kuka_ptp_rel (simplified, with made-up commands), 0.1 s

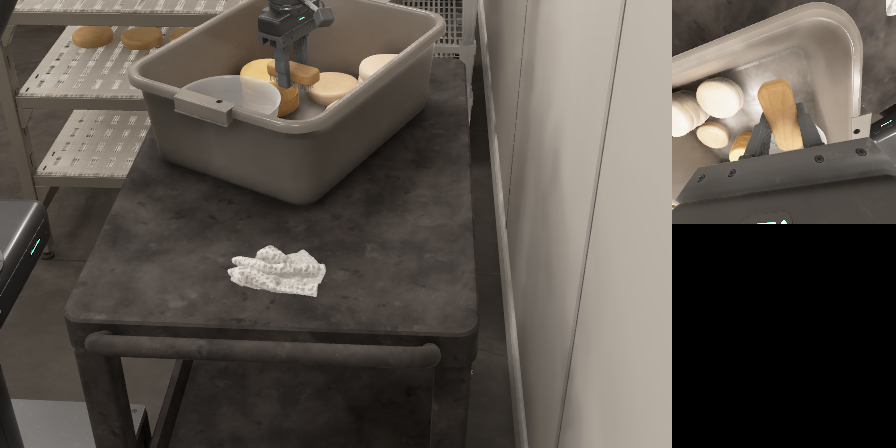R joints -31 26 -3 85 1 69 58, 582 291 1030, 0 -1 -100, -50 -87 0, 35. Camera 795 -1216 1781, -8 82 -57, 100 8 -2

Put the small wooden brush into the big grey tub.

PTP_REL {A1 -0.20, A2 0.88, A3 0.04, A4 1.67, A5 0.06, A6 -2.46, A7 0.54}
GRIP(0.1)
